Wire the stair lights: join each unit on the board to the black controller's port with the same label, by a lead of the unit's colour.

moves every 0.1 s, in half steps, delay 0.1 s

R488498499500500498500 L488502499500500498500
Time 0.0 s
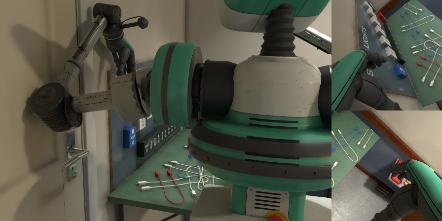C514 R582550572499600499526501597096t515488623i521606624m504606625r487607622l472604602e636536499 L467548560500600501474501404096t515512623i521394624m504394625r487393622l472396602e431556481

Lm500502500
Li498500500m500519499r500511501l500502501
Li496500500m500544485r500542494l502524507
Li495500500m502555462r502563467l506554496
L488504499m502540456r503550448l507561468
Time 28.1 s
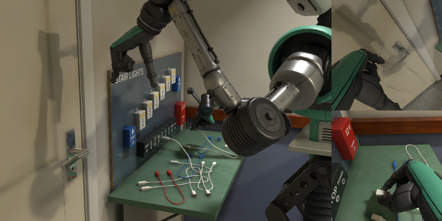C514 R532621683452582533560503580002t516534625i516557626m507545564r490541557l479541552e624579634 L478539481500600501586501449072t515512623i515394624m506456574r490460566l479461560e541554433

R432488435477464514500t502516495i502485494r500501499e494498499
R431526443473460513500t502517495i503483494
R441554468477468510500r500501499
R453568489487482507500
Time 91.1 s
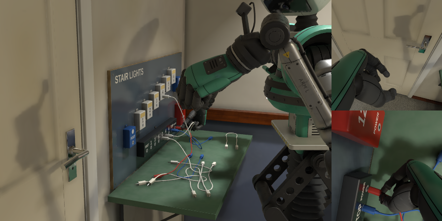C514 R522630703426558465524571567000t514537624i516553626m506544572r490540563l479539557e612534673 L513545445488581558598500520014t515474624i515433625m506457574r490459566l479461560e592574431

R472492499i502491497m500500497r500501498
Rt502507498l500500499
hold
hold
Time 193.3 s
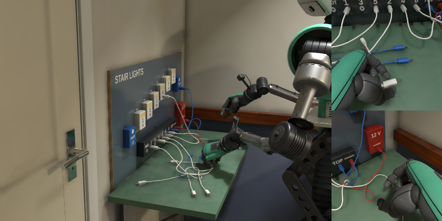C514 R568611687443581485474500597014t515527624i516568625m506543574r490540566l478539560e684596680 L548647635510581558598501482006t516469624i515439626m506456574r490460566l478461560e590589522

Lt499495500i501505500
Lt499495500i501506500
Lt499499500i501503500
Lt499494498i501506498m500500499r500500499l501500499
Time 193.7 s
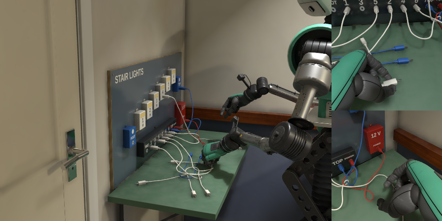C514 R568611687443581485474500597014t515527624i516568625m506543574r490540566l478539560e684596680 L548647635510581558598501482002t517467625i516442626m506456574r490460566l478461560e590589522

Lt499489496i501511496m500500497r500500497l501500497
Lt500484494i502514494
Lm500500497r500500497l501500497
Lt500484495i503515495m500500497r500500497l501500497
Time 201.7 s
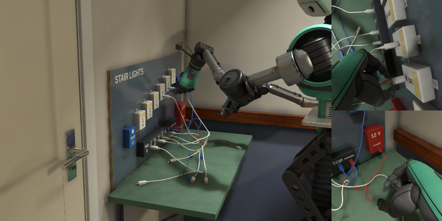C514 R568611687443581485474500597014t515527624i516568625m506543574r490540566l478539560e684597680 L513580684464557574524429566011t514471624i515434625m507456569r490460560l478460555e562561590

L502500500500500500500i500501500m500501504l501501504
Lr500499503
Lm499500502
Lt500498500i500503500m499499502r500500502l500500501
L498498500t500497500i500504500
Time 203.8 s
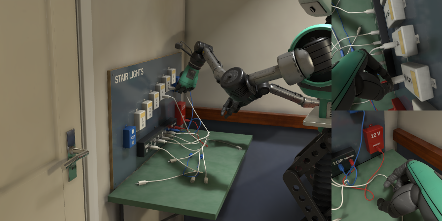C514 R569611687443581485474500597014t515527624i516568625m506543574r490540566l478539560e684597680 L512579684465558574524429567000t514460624i516444627m506456569r491460561l480461555e562559592

Lm500500497r499500497l500500498
hold
Lm500500497r499499498l500499499
L483498506t503484494i504522491l500499499
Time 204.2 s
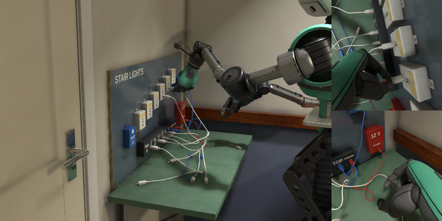C514 R569611687443581485474500597014t515527624i516568625m506543574r490540566l478539560e684597680 L512579685465558574524429567000t513460624i516444627m506456565r490461558l479461553e562558592

L492500503t503485494i504521492m500499498l500499499
L498502502t503486495r500498499l500499499
L502502500t503486495i504520493
L504502498t503486495l500499499
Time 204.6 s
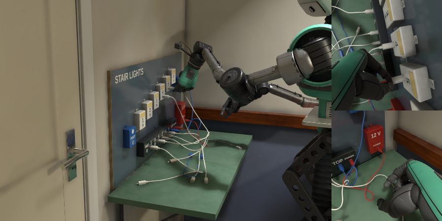C514 R568611687443581485474500596014t515527624i516568625m506543574r490540566l478539560e684597680 L512579684464557574524429567000t514460624i516445626m506455563r490459557l478459551e562560591

L502500500i501518493r500498499
hold
hold
hold
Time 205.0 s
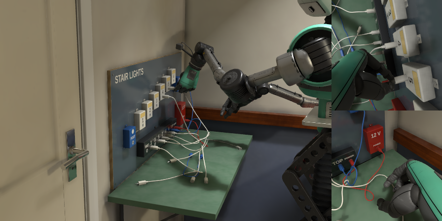C514 R568611687443581485474500597014t515527624i516568625m506543574r490540566l478539560e684597680 L512579684464557574524429567000t514461624i518446626m506455563r490457556l478459551e562560591

hold
Lt503486495
L500498500
hold
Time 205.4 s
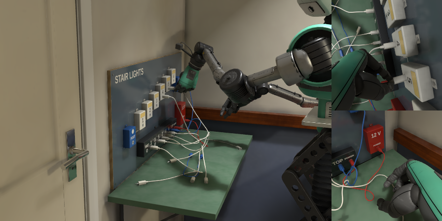C514 R568611687443581485474500597014t515527624i516568625m506543574r490540566l478539560e684597680 L512579684464557574524429567000t514461624i518446626m506455563r490457556l478459551e562560591

hold
Lt503487495i502516494
L502496498t502493498i500509497m500501503r500502502l500501501
Lt501505500i498496499m500502507r500501503l501502505
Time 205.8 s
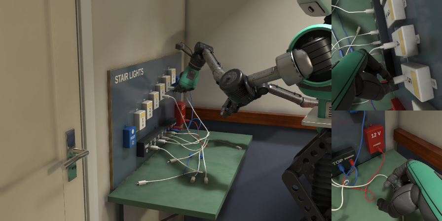C514 R568611687443581485474500597014t515527624i516568625m506543574r490540566l478539560e684597680 L512579684464557574524429566000t514461624i519446627m506455563r490457556l478459551e562560591

L502492496t501512500i497488499m500500508r500502506l501503506e495494493
L510478481500502500500t501513500i498487499m500500506l501501507
L516464457500506500500m500500505
L518466417502524500500t500503500i499496500r500500502
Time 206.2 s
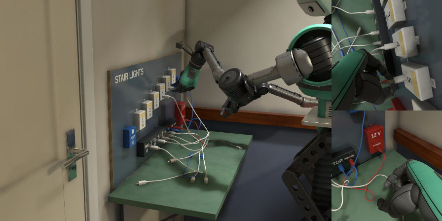C514 R568611687443581484474500597014t515527624i516568625m506543574r490540566l478539560e684596680 L514576682465557574525429566012t515472624i515434626m507456572r490459562l479461558e560561587

L517474381506544499500r500500502
L513490359508560499500i500501500r500500502l500500501e484544334
L510504356508568499500r500500502e499532325
L508516358506572499500
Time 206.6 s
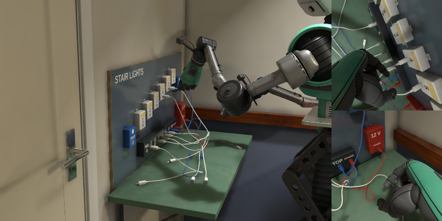C514 R568611687443581484474500596014t515527624i516568625m506543574r490540566l478539560e684596680 L517572657491553584544426551014t515474624i515432626m507457574r490459564l479461560e556569555

L507522362504574500500r500501502
L507526366499572508500
L507528366496568516500
L507532368493562529500
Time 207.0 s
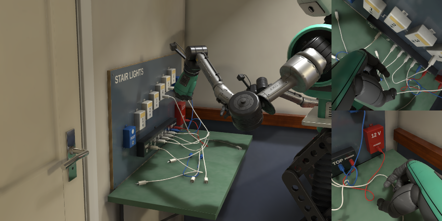C514 R568611687443581484474500596014t515527624i516568625m506543574r490540566l478539560e684596680 L520576628532552579566428521014t515474624i515433626m507457574r490460566l479461560e563568526

L508534374492554539500
L508530398492540541500
L507522424494528538500e553438413
L508520440497524536500e551440427
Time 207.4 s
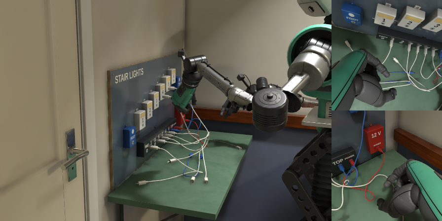C514 R568611687443581485474500596014t515527624i516568625m506543574r490540566l478539560e684596680 L521583603540566563586450498014t515474624i515433626m507457574r490460566l479461560e574558503

L509520447499522536500e561484450
L509524445500520540500e583548472
L508526438502516544500e602574484
L506526438502512544500
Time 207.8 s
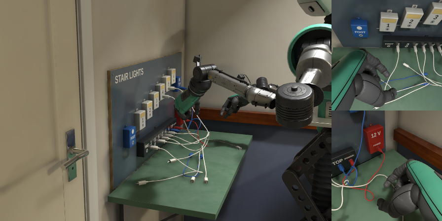C514 R568611687443581484474500597014t515527624i516568625m506543574r490540566l478539560e684597680 L521588591528576558596477484014t515474624i515433626m507457574r490460566l479461560e591563495

L505522446502510538500
L505514464500508526500
hold
L498502498500500502500
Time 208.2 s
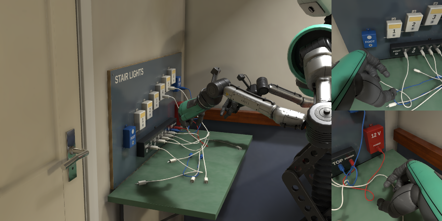C514 R568611687443581485474500596014t515527624i516568625m506543574r490540566l478539560e684597680 L522592581513581557597500477014t515474624i515433626m507457574r490460566l479461560e604570494

hold
hold
B500504501
B498514504
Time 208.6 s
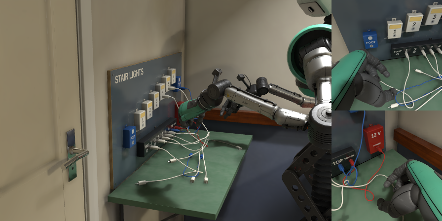C514 R568611687443581485474500597014t515527624i516568625m506543574r490540566l478539560e684597679 L522592581513581557598500478014t515474624i515433626m507457574r490460566l479461560e604570494

B496525508
B495534511
B495539513
B494540513
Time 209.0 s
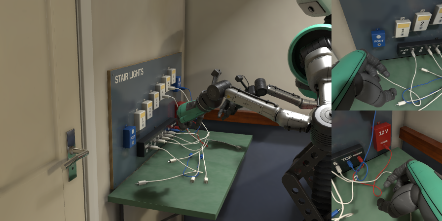C514 R562611675444581483471500596014t515527624i516568625m506543574r490540566l478539560e677597668 L518592567511581558598500480014t515474624i515433626m507457574r490460566l479461560e602570480

B495535511
B496527508
B498516505
B500508506
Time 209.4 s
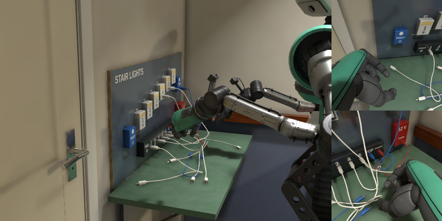C514 R555611658444581482469500595014t515527624i516568625m506543574r490540566l478539560e670597657 L514593549510581558599500483014t515474624i515433626m507457574r490460566l479461560e601570468

B506513515
L501498506 B511527529
B515540540
B515542542
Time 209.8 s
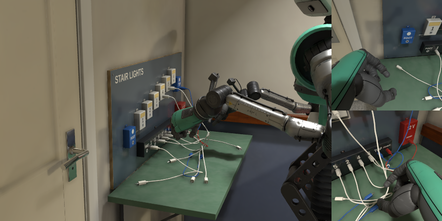C514 R548611653445580478464501593014t515527624i516568625m506543574r490540566l478539560e663597655 L513591542506581558599501488014t515474624i515433626m507457574r490460566l479461560e602570462

B513535535
B508520520
hold
hold
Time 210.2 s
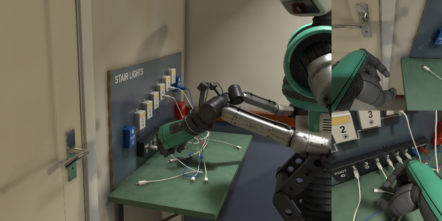C514 R527611628448582474455499589014t515527624i516568625m506543574r490540566l478539560e643597645 L503594514502580560600500498014t515474624i515433626m507457574r490460566l479461560e602570448

hold
hold
hold
hold
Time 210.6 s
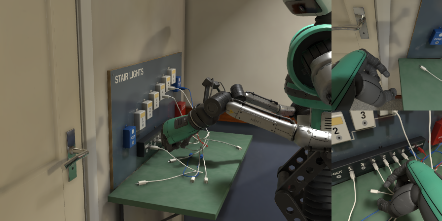C514 R530611631447581474455500589014t515527624i516568625m506543574r490540566l478539560e644597646 L505592518501581559600500497014t515474624i515433626m507457574r490460566l479461560e602570449

hold
hold
hold
hold
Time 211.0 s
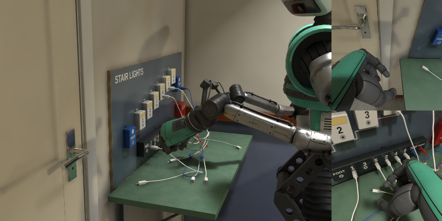C514 R529611631447581474455500589014t515527624i516568625m506543574r490540566l478539560e644597646 L505592517501581559600500497014t515474624i515433626m507457574r490460566l479461560e602570449

R487508509500496500500
R474520520500490500500
R463532533500486498500
R458540538500486498500
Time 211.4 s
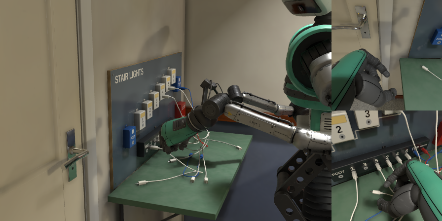C514 R526614633449581471451500587014t515527624i516568625m506543574r490540566l478539560e642595649 L504592517501581559600500497014t515474624i515433626m507457574r490460566l479461560e602570449

R458542536500486500500
R465540529500488500500
R474532522500490500500
R483522514500494500500
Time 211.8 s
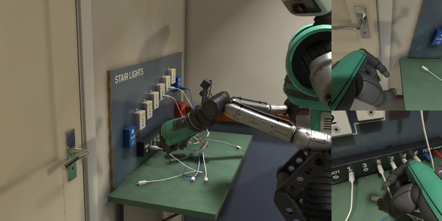C514 R518623640453581466443501582014t515527624i516568625m506543574r490540566l478539560e638594652 L504592517501581559600500497014t515474624i515433626m507457574r490460566l479461560e602570449

R491512507500496500500
R498504504
hold
hold
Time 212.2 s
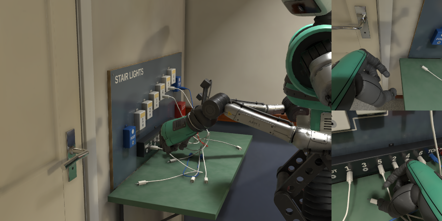C514 R516625642453581465441501580014t515527624i516568625m506543574r490540566l478539560e638593653 L504592517501581559600500497014t515474624i515433626m507457574r490460566l479461560e602570449

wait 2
R500500498
hold
R500500498
hold
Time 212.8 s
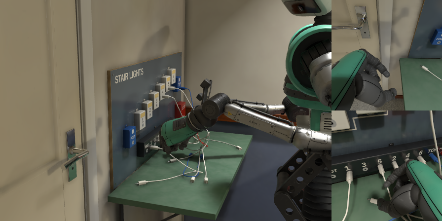C514 R516625641453581465441501581014t515527624i516568625m506543574r490540566l478539560e638593653 L504592517501581559600500497014t515474624i515433626m507457574r490460566l479461560e602570449

hold
hold
R485506489t500501500i500498500
R470512477t501509498i501491498m500500498r500500499l501500498
R459518470t500502500i500497500m500501500r500500501l501500500e460508478
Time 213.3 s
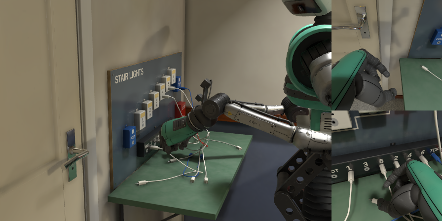C514 R513627639454581465441501581010t515529624i516565625m506543574r490540565l479539559e634595650 L505592517501581559600500497014t515474624i515433626m507457574r490460566l479461560e602570449

R458526472t501510498i501491498m500500498r500500499l500500499
R470540481t499496501i499504501m500500501r500500501l500500501
R483550490
R497552506
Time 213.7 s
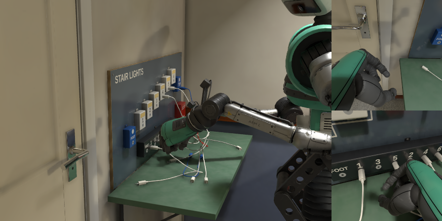C514 R506635635454581465441501580008t515530624i516564625m506543574r490540566l479539559e628596646 L504592517501581559600500497014t515474624i515433626m507457574r490460566l479461560e602570449

R509552515
R514550517
R513544515
R509532511
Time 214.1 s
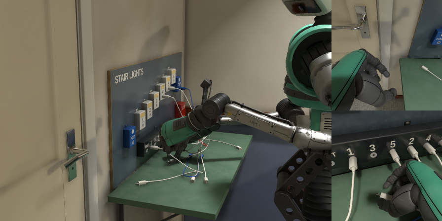C514 R509645638454581465441501580012t515528624i515566625m506543574r490540566l479539560e630597645 L504592517501581559600500497014t515474624i515433626m507457574r490460566l479461560e602570449

R505522507
hold
Rt500499500
hold
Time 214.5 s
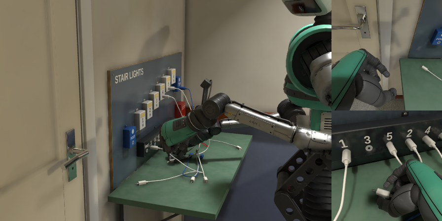C514 R509647638453581465441501581012t516528624i515566625m506543574r490540566l479539560e631597644 L504592517501581559600500497014t515474624i515433626m507457574r490460566l479461560e602570449

hold
R500504500t499503500i500496500
R500506500
Ri500495500
Rt499504500i500495500
Ri500495500
Rt499504500i501494500
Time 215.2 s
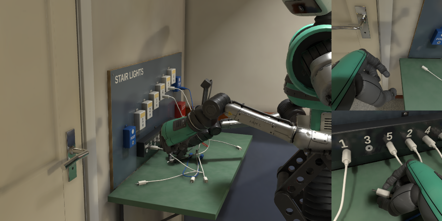C514 R509647638453581465441500581006t516531624i516561626m506543574r490540566l479539560e630597644 L505592517501581559600500497014t515474624i515433626m507457574r490460566l479461560e602570449

Rt499504500i501494500
Rt499504500
Rt499505499i501492498
Rt500511497i502486495m500500497r500500497l500500498
